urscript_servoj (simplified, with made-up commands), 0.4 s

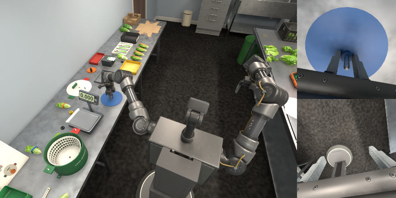R joints 144 10 -146 66 -84 63 120, 565 -284 363, 0 0 -100, 0 -100 0, 110. L joints -64 140 -51 66 42 39 80, 418 743 25, 0 0 -100, 96 28 0, 31. Torso joints 636. Base. Camera -437 17 1146, 63 26 -73, 40 -92 2
right: servoj([2.5085, 0.1806, -2.5513, 1.1445, -1.4682, 1.1018, 2.1011])
right: rq_move(0)
left: servoj([-1.1094, 2.4418, -0.8975, 1.1448, 0.7360, 0.6858, 1.3937])
left: rq_move(183)
set_torso([0.636])
set_base([0.000, 0.000, 0.0000])

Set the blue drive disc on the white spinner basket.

left: servoj([-1.1104, 2.4405, -0.8960, 1.1426, 0.7357, 0.6869, 1.3940])
left: rq_move(255)
set_base([0.000, 0.000, -0.0002])
